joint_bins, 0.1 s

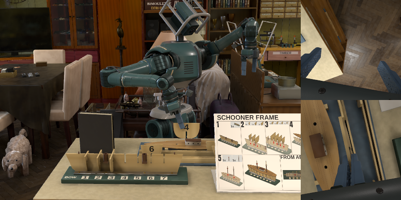R joints 113 103 -113 114 -87 73 -24, 363 -451 152, 28 20 -94, 58 -82 0, 4. L joints 129 30 -109 103 -57 86 -114, 405 101 318, 0 0 -100, 0 100 0, 110. Torso joints 491. Base. Camera 1262 -1717 667, -63 74 -25, 76 65 -2

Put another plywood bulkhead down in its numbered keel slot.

128 130 132 126 127 132 133 0 128 128 128 128 128 128 128 255 128 128 128 128
